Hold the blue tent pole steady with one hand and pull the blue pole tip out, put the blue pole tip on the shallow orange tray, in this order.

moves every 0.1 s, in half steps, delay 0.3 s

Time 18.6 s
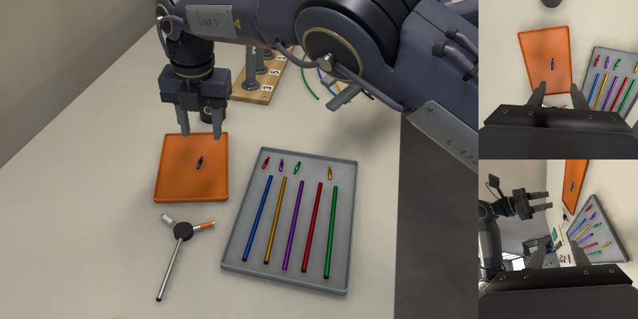C541 R538602411423531444528595514050e656556435 L482612400501600506598500480050e526532336

hold
hold
hold
hold
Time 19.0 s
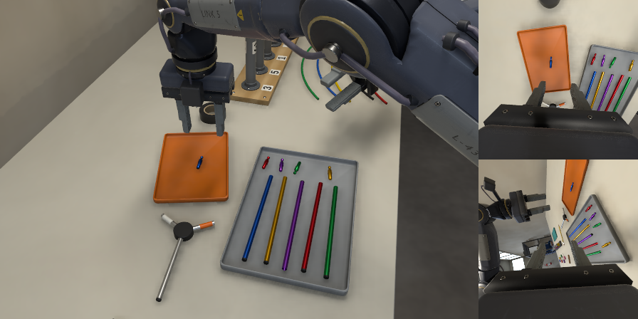C541 R538602411423531444528595514050e656556435 L482611400501600506598500480050e526531336

hold
hold
hold
hold
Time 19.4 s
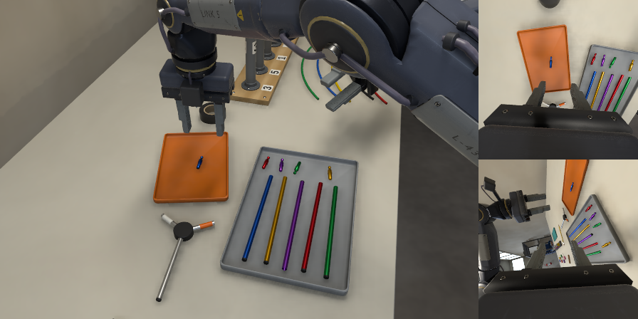C541 R538602411423531444528595514050e656556435 L482611400501600506598500480050e526531336

hold
hold
hold
hold
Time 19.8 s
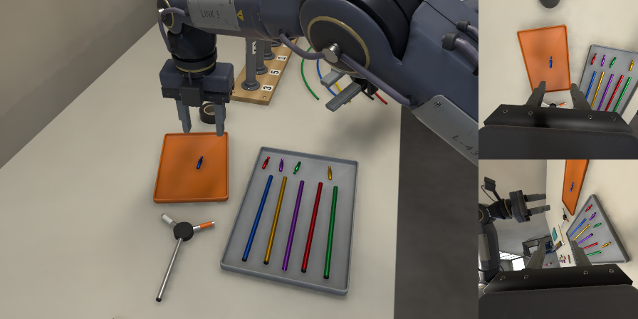C541 R538602411423531444528595514050e656556435 L482611400501600506598500480050e526531336

hold
hold
hold
hold
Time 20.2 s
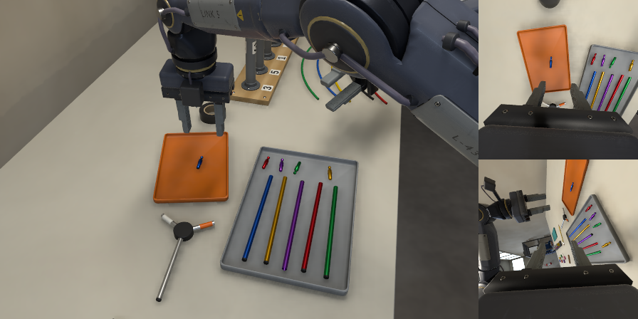C541 R538602411423531444528595514050e656556435 L482611400501600506598500480050e526531336

done
